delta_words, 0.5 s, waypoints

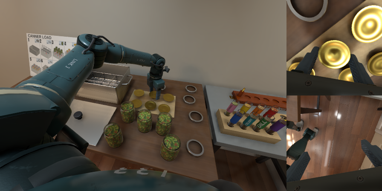R 452 269 59, -1 100 0, 99 1 16, 110. L 67 480 530, 0 100 1, 44 1 -90, 64. Base. Head 33 43. Camera 519, 0 68 73, 100 0 0

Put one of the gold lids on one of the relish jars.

R right 0 L right 9 up 113 near 92 ccw 11 close 14 E499500
